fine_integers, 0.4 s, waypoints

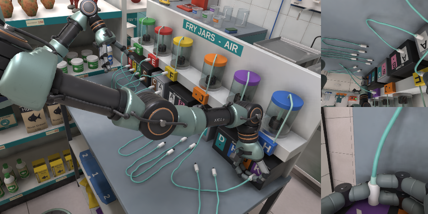R 566 -598 886, -8 -40 -91, 16 90 -41, 6, tips 0 -13 128, 12 9 130, -12 11 130. L 552 40 1072, 10 -66 -75, 99 14 0, 126, tips 0 75 146, 12 -74 146, -12 -74 147. Base. Camera -27 -668 1516, 63 51 -59, 67 -74 7
56614,-59808,88623,-2684,-30131,6376,588,0,-1307,12807,1152,924,12992,-1151,1058,12974,55212,4020,107235,16542,18971,-6266,12610,0,7534,14552,1152,-7379,14649,-1152,-7370,14691,0,0,0

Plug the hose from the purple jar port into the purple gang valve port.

56542,-59753,88635,-2816,-29990,6334,0,0,184,11860,1152,-486,12161,-1151,-318,12198,55940,3755,106835,16556,19034,-6309,12594,0,7558,14575,1151,-7437,14684,-1151,-7403,14678,120,-40,23
